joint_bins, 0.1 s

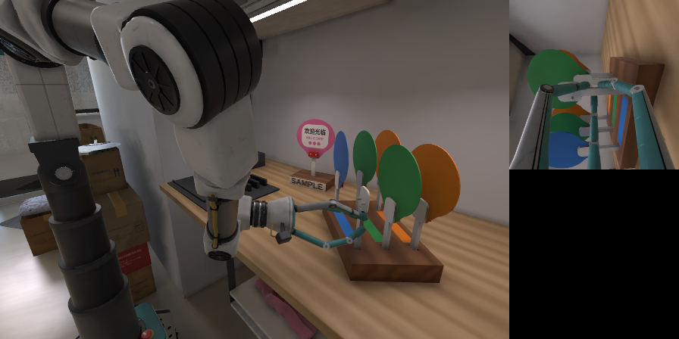R joints 52 73 -122 104 -31 -96 0, 465 -587 935, 71 -70 -8, 31 42 -85, 21, tips 0 -16 199, 14 7 199, -16 9 200. Torso joints 453. Base. Camera 5 -786 1209, 61 73 -31, 76 -65 -4

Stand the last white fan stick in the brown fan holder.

127 127 128 127 130 131 130 27 128 128 128 128 128 128 128 128 128 128 128 128 128
